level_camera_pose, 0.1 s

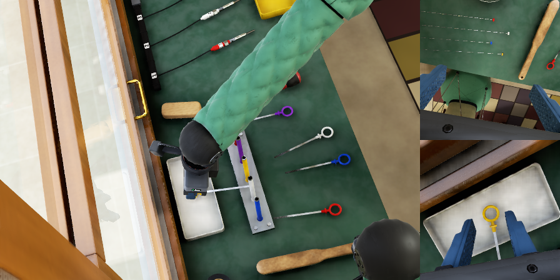R -204 1250 521, -26 97 -1, 0 1 100, 40. L 128 1008 224, 0 100 0, -24 0 97, 110. Camera 1311, -12 89 45, 99 13 0
R449812380474597499500501600040 L532752306500600500476500597110

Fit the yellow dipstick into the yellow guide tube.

R449813381474597499500501600040
